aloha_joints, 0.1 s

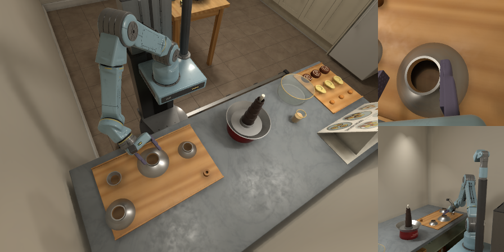R joints 55 40 7 109 68 54 25, 520 -321 81, 76 28 -58, 34 -94 0, 72. Torso joints 531. Base. Camera 817 -353 831, -41 31 -86, 50 86 8
[0.963, 0.696, 0.120, 1.908, 1.194, 0.943, 0.445, 1.00, 0.531, 0.000, 0.000, 0.000]

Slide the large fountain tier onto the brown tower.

[0.965, 0.731, 0.126, 1.911, 1.230, 0.931, 0.396, 1.00, 0.531, 0.000, 0.000, 0.000]
